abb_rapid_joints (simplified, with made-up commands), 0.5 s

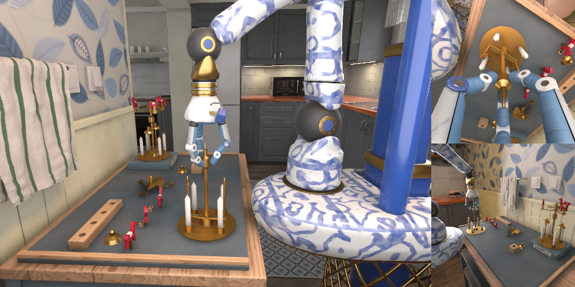R joints -7 -3 10 129 0 54 23, 350 88 1006, 1 0 -100, 99 -11 1, 18, tips 0 -17 146, 15 9 146, -15 8 146. Torso joints 517. Camera 321 668 1191, 1 -97 -25, -100 -1 -1
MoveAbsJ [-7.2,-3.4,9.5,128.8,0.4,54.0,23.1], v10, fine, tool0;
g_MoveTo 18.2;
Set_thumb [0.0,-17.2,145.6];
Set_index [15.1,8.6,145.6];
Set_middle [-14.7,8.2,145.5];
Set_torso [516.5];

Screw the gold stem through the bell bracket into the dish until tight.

MoveAbsJ [-4.5,-3.5,12.2,128.7,0.8,54.3,86.9], v30, fine, tool0;
g_MoveTo 3.4;
Set_thumb [0.0,-4.5,139.5];
Set_index [-0.9,-0.4,136.6];
Set_middle [1.0,-0.7,136.5];
